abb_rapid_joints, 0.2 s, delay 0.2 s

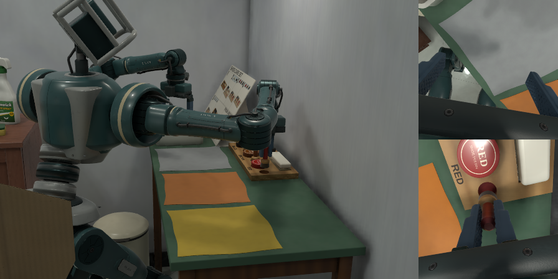R joints 78 78 -68 104 90 -100 -19, 408 -419 87, 0 0 -100, 70 -71 0, 17. L joints 98 6 -80 87 -82 102 -97, 414 -45 155, 0 0 -100, 0 -100 0, 110. Torso joints 258. Base. Camera -925 -1114 584, 79 54 -29, 57 -82 1
T_ROB_R: MoveAbsJ [77.5,78.0,-67.9,104.1,89.8,-100.0,-19.2], vmax, fine, tool0;
T_ROB_R: g_MoveTo 16.9;
T_ROB_L: MoveAbsJ [98.1,6.3,-79.7,87.5,-82.3,101.5,-97.4], vmax, fine, tool0;
T_ROB_L: g_MoveTo 110.0;
Set_torso [257.7];
Set_base [0.0,0.0,0.0];

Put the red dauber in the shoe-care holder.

T_ROB_R: MoveAbsJ [77.3,77.6,-68.0,103.9,89.5,-99.6,-19.0], vmax, fine, tool0;
T_ROB_R: g_MoveTo 13.1;
Set_base [-0.2,0.1,0.0];
